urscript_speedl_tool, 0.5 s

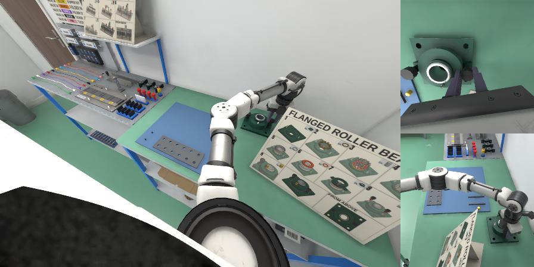R 393 513 527, 0 100 0, 97 0 -23, 26. Base. Head 26 50. Camera 1431, 0 77 64, 100 0 0

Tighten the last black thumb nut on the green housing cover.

speedl(in_tool([0.000, 0.000, 0.000, 0.00, 0.01, 2.04]), a=5)
rq_move(209)
set_base([0.000, 0.000, 0.000])
set_head([0.00, 0.00])
